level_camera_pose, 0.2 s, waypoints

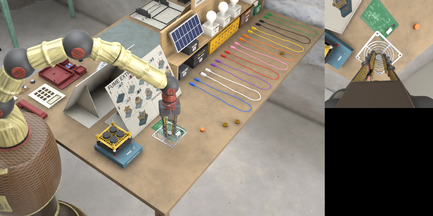R 31 1392 1262, 2 100 0, 99 -2 11, 22. Base. Camera 2323, 0 70 71, 100 0 0
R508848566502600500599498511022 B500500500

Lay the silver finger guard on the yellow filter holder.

R475832569500600500599500512011 B500501500
